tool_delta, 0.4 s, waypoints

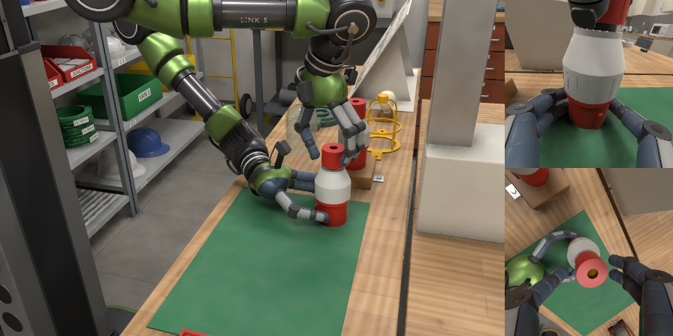R 117 357 724, 15 98 -15, 68 -21 -70, 56, tips 0 -37 146, 12 35 146, -12 36 147. L 114 468 727, 85 26 -46, -48 0 -88, 49, tips 0 33 145, 12 -33 146, -12 -33 146. Camera 492, -2 46 89, 100 5 0

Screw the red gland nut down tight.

R498501499501525380501t500500500i500500500m500501500 L500499500492500503486t500475492i500520495m500518496
